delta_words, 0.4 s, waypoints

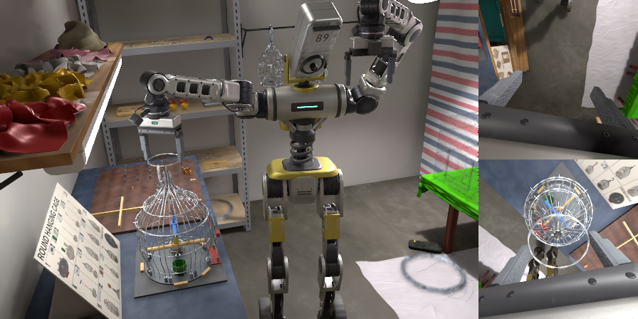R -237 419 1060, 0 100 0, -95 0 30, 95. L 363 260 1179, 0 100 0, 100 0 0, 110. Base. Camera 791, -2 38 92, 100 6 0

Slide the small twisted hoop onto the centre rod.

R down 49 close 2 B500500500
